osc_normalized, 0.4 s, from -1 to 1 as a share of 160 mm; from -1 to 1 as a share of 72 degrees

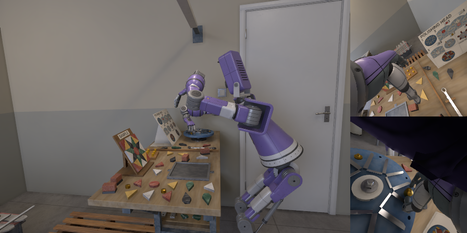R 477 -354 73, 0 1 -100, -60 80 0, 18, tips 17 24 107, 17 70 107, 7 44 74, -10 40 66. L 478 -79 343, 0 0 -100, -100 0 0, 96, tips 15 12 123, 21 -106 124, 4 -106 125, -13 -107 122. Base. Camera 228 1347 480, 22 -96 -15, -98 -21 -5

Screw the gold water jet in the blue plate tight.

[-0.003, -0.002, -0.001, 0.002, 0.001, -0.005, 0.77, 0.006, 0.032, 0.001, 0.008, -0.033, 0.007, 0.000, 0.000, 0.000, 0.000, 0.000, 0.000, 0.000, 0.000, 0.000, 0.000, 0.000, 0.000, -1.00, 0.000, 0.000, 0.000, 0.000, 0.000, 0.000, 0.000, 0.000, 0.000, 0.000, 0.000, 0.000, 0.000, 0.000, 0.000]
